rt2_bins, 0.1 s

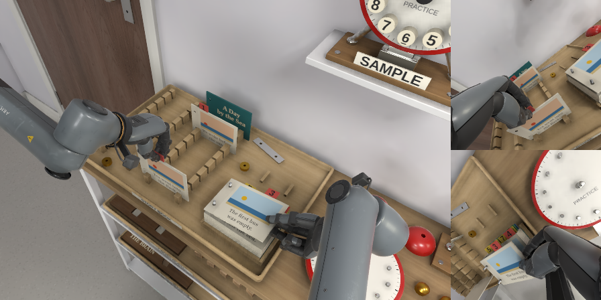R 591 -185 98, -27 93 -26, 13 -23 -96, 0, tips 17 39 123, 24 53 125, 6 52 124, -14 43 57. L 530 94 140, 11 2 -99, -99 -11 -11, 0, tips 16 -40 122, 24 -53 124, 6 -53 124, -13 -42 57. Base. Camera 252 -340 727, 50 43 -75, 67 -74 2

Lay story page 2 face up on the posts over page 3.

0 127 128 128 124 127 128 255 128 127 128 128 129 128 128 129 128 128 128 128 130 129 141 127 134 128 255 128 128 128 128 128 128 128 128 128 128 128 128 128 128 128
